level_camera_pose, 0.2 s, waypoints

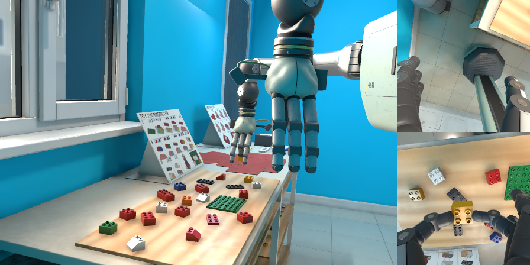R 175 238 1290, -1 100 -1, -36 -1 -93, 24, tips 0 -23 130, 23 78 145, 0 19 131, -23 78 145. L 142 94 568, 0 100 0, 6 0 100, 126, tips 0 76 145, 23 -74 147, 0 -74 147, -23 -74 147. Base. Camera 373, 1 12 99, 100 -5 0
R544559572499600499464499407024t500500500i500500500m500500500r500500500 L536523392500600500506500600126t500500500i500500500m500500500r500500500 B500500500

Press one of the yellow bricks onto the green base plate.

R531563548500600500463500407010t500522484m500470478 L535524392500600500506500600126
